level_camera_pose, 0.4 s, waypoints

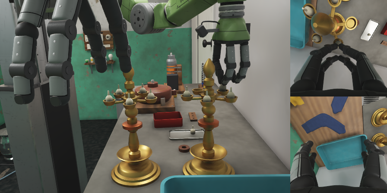R -70 49 288, 0 100 0, 31 0 95, 126, tips 18 -74 147, 18 74 147, -18 74 147, -18 -74 147. L 208 147 659, 0 100 0, -22 0 98, 0, tips 18 6 148, 18 -9 148, -18 -7 146, -18 5 146. Base. Camera 391, -2 27 96, 100 6 0
R483512322500600500531500595126t500500500i500500500m500500500r500500500 L552537415500600500478500598000t500500500i500500500m500500500r500500500 B500500500

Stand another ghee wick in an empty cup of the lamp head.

L552538415t500501500
